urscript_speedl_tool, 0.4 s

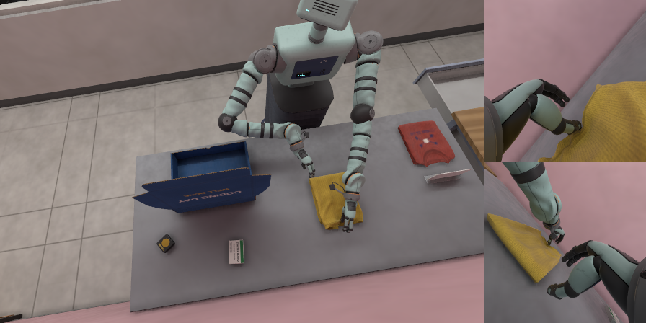R 245 1014 385, 20 86 -46, 34 -50 -79, 50, tips 13 8 104, 18 70 106, 3 71 105. L 379 1048 146, -8 83 -55, 12 56 82, 40, tips 13 -13 105, 17 -66 105, 3 -65 106. Base. Camera 1889, -5 92 40, 100 6 0

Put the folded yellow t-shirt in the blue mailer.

speedl(in_tool([0.011, -0.005, 0.005, 0.00, 0.00, 0.00]), a=5) # right
rq_move(96) # right
set_thumb([0.000, 0.000, 0.000]) # right
set_index([0.000, 0.000, 0.000]) # right
set_middle([0.000, 0.000, 0.000]) # right
speedl(in_tool([-0.009, -0.021, -0.028, 0.03, 0.00, -0.02]), a=5) # left
rq_move(128) # left
set_thumb([0.000, 0.000, 0.000]) # left
set_index([0.000, 0.000, 0.000]) # left
set_middle([0.000, 0.000, 0.000]) # left
set_base([0.000, 0.000, 0.000])
